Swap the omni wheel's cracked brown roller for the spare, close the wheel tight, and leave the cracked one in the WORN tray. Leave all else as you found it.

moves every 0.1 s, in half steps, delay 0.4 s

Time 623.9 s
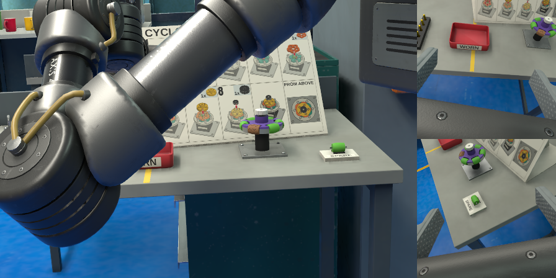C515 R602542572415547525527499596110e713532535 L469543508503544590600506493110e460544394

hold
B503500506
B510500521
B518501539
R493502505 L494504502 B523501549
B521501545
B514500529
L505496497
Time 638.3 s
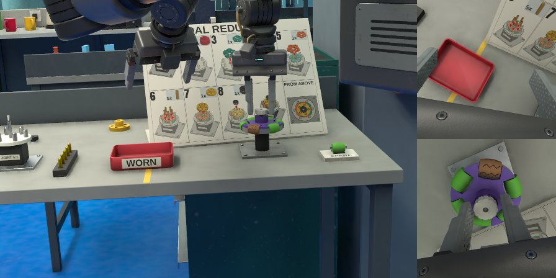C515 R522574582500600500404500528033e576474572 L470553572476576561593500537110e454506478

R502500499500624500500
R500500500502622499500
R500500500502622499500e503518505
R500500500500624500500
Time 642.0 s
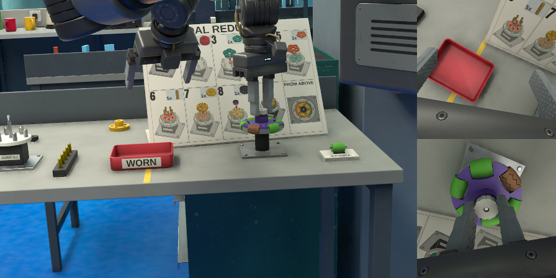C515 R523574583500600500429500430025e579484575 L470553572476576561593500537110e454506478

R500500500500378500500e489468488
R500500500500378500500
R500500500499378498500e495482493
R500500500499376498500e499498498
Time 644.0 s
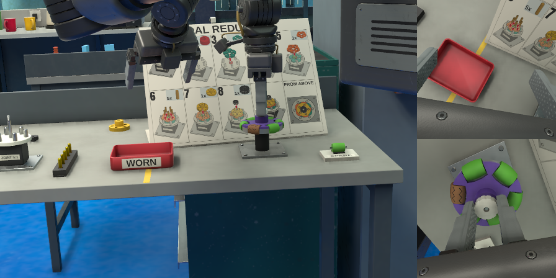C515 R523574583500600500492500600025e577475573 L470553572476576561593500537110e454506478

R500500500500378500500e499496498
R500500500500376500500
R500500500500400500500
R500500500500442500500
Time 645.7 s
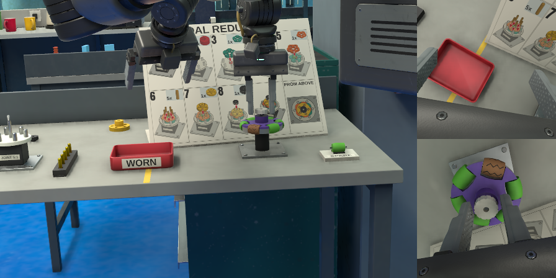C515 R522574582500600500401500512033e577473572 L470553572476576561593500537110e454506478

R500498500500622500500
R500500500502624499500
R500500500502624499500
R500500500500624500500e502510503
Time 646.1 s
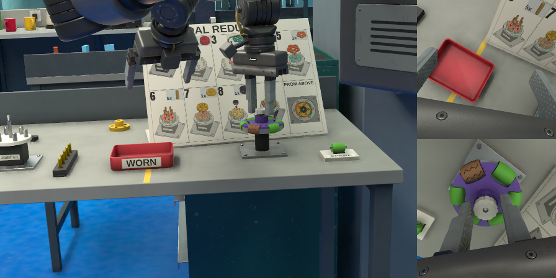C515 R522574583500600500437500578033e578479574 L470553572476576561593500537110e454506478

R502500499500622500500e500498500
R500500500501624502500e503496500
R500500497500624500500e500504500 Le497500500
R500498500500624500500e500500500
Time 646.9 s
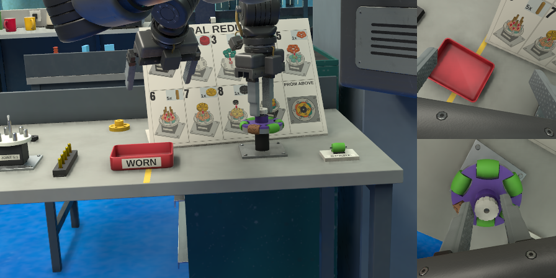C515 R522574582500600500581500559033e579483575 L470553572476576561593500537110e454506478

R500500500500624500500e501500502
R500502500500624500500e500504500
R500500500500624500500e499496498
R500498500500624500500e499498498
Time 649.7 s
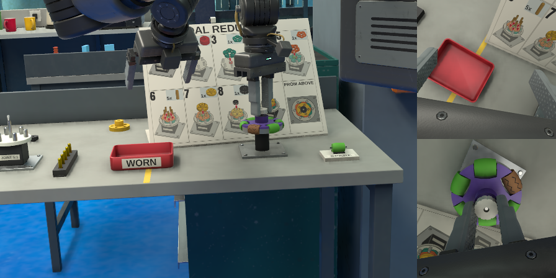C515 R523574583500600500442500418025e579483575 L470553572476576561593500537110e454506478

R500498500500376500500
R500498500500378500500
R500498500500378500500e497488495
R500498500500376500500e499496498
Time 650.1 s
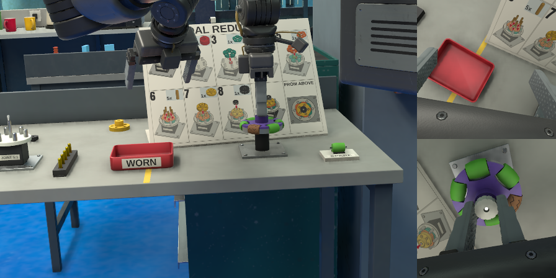C515 R523574582500600500519500402025e578478574 L470553572476576561593500537110e454506478

R500498500500378500500e501504502
R500498500500376500500e501504502
R500498500500378500500e501504502
R500500500500376500500e500500500
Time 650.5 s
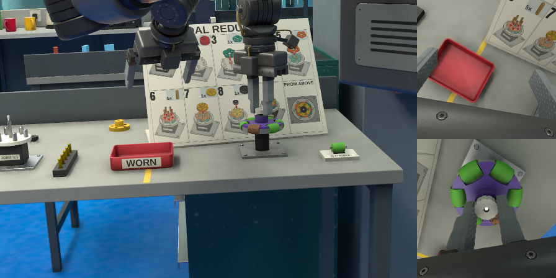C515 R523574582500600500584500446025e577475572 L470553572476576561593500537110e454506478

R498498501500376500500e499496498
R498498501500376500500e500500500
R498498501500376500500e500500500
R498498501500376500500e499496498
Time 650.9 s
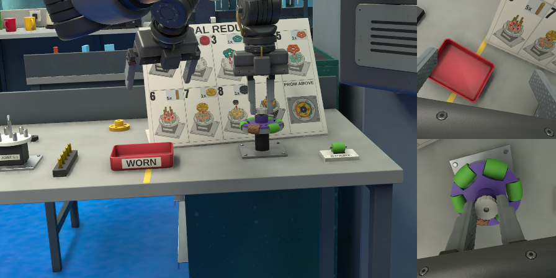C515 R523574582500600500597500523025e577475573 L470553572476576561593500537110e454506478

R498498501500378500500e499498498
R498498501500376500500e500500500
R498498501500378500500e500500500
R498498501500376500500e500498500
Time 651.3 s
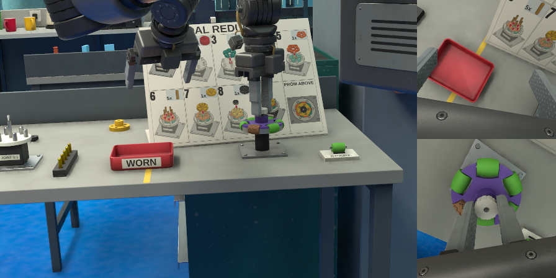C515 R523574582500600500551500586025e577475572 L470553572476576561593500537110e454506478

R500498500500378500500e500500500
R500498500499376498500e500500500
R500498500499376498500
R500498500499376498500e491488491
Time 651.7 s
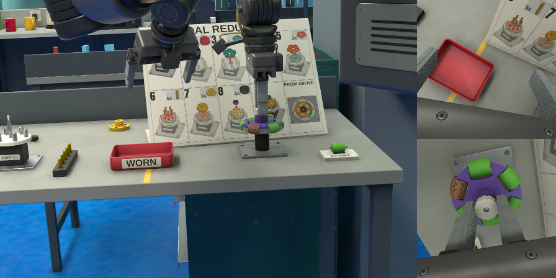C515 R523574583500600501473500596025e577475572 L470553572476576561593500537110e454506478

R500498500499376498500
R500498500499402498500
R500498500499444498500
hold
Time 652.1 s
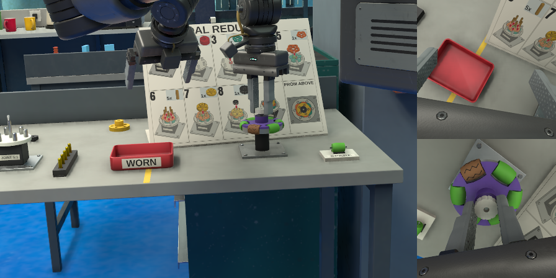C515 R523574583500600500412500547025e577473572 L470553572476576561593500537110e454506478

hold
hold
R500500500500500500510
R500500500500500500508
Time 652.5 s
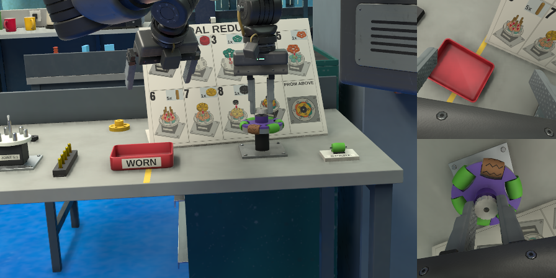C515 R523574583500600500400500504025e576471571 L470553572476576561593500537110e454506478

hold
hold
R500500500500524500500
R500500500500566500500
R502500499500604500500
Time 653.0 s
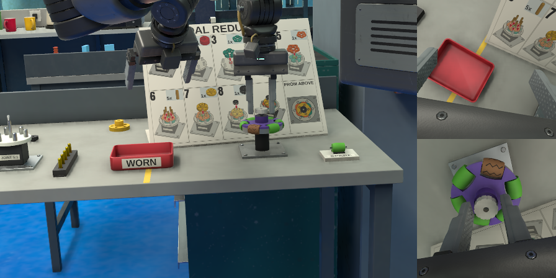C515 R522574583500600500400500504033e576471571 L470553572476576561593500537110e454506478

R502500499500620500500
R502500499500624500500
R500498500500624500500
R500500500500624500500
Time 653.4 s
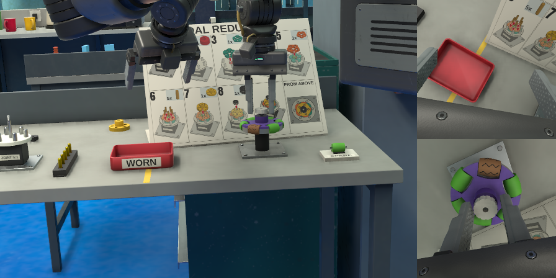C515 R522574583500600500404500529033e577474572 L470553572476576561593500537110e454506478

R500500500500622500500
R500500500500622500500
R500500500500622500500e502514503
R500500500500622500500
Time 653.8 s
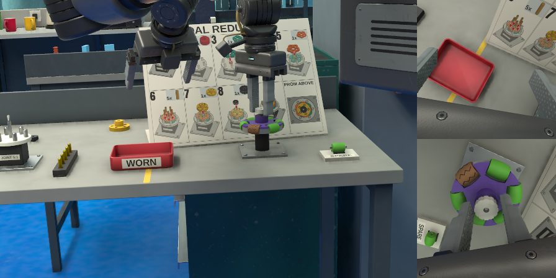C515 R523573583500600500455500590033e579479574 L470553572476576561593500537110e454506478

R502500499500624500500e500498500
R502500499500622500500
R500498500500622500500e499494498
R500500500500622500500e499498498
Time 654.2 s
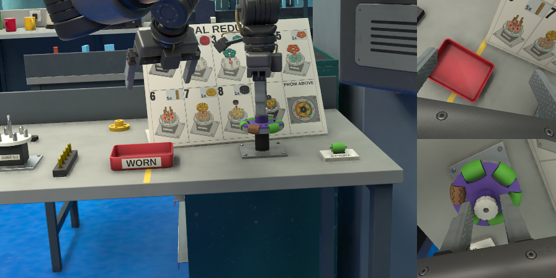C515 R523574583500600500534500594033e580483575 L470553572476576561593500537110e454506478

R500500500500622500500e499494498
R500500500500624500500e500502500
R502500499500624500500e499502498
R502500499500624500500e499502498
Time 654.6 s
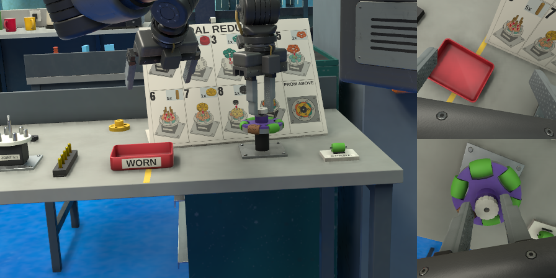C515 R523574583500600500591500541033e580483575 L470553572476576560593500537110e454506478

R500498500500622500500e500500500
R500500500500624500500e500496500
R500500500500624500500
R500498500500622500500e500502500
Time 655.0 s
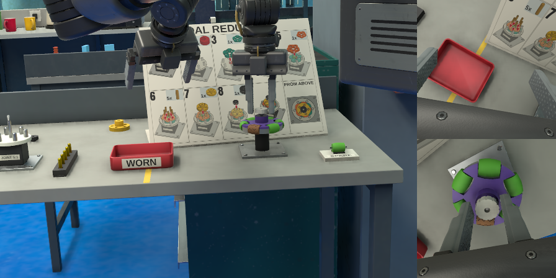C515 R523574583500600500593500462033e580483575 L470553572476576561593500537110e454506478

R502500499500622500500e500502500
R500500500500624500500e500492500
R499500498500624500500e500494500
R500500500500626500500
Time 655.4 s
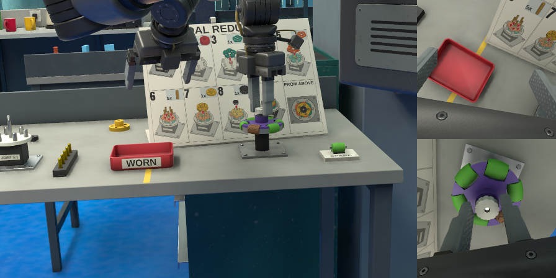C515 R522574583500600500537500407033e580484575 L470553572476576561593500537110e454506478

R500500500500622500500e501512502
R503500500500598500500e502502503
R500498500500556500500
hold
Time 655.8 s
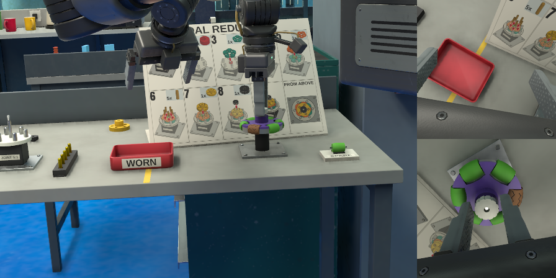C515 R522574583500600500458500409033e579483575 L470553572476576561593500537110e454506478

hold
R500500500
R501500502500500500484
hold
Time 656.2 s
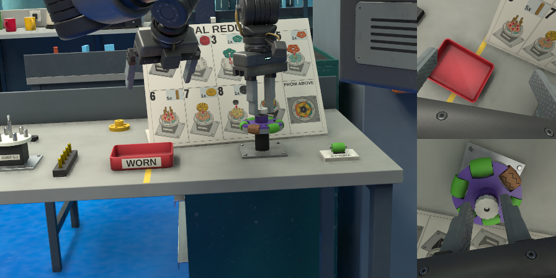C515 R523573583500600500417500444033e579484575 L470553572476576561593500537110e454506478

hold
hold
R500500500500492500500
R500500500500454500500
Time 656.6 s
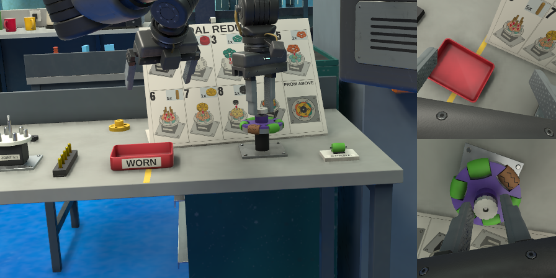C515 R523574583500600500417500445026e579484575 L470553572476576561593500537110e454506478

R500500500500412500500
R500500500500386500500
R500500500500378500500e494468492
R500500500500376500500
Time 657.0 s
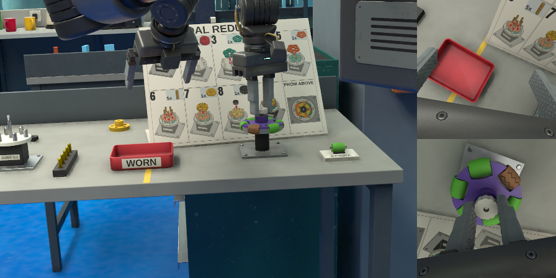C515 R523574583500600500422500437025e579483575 L470553572476576561593500537110e454506478

R500500500500376500500
R500500500500378500500
R500500500500378500500
R501500502500378500500e498490497
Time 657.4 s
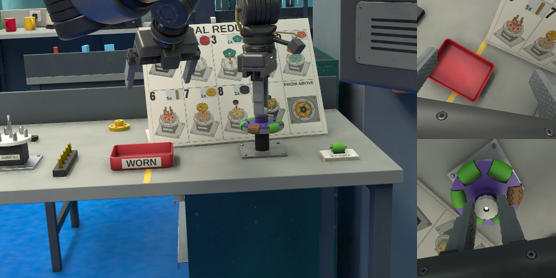C515 R522574583500600500489500401025e578478574 L470553572476576561593500537110e454506478

R501500502499378498500e500502500
R501500502499376498500e501504502
R501500502500378500500e500500500
R501500502500378500500e500500500
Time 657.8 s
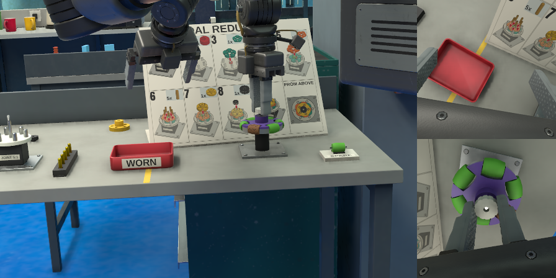C515 R522574582500600500563500423025e577474572 L470553572476576561593500537110e454506478

R501500502500376500500e497506500
R500500503502378499500e496502498
R498500501502376499500e495500496
R498500501500378500500e499498498
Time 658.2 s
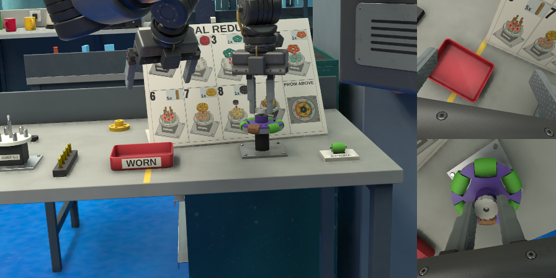C515 R523574582500600500600500493025e578475573 L470553572476576561593500537110e454506478

R498500501502378499500e499498498
R498500501502376499500e499498498
R498500501500376500500e499498498
R498498501500374500500e499498498
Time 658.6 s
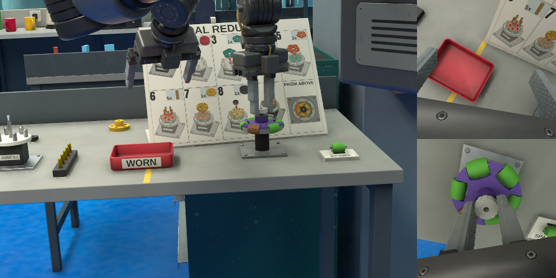C515 R523573582500600500575500566025e578475573 L470553572476576561593500537110e454506478

R498498501500376500500e499498498
R498496501500378500500e500500500
R498496501500378500500e500500500
R498496501500376500500e504498502
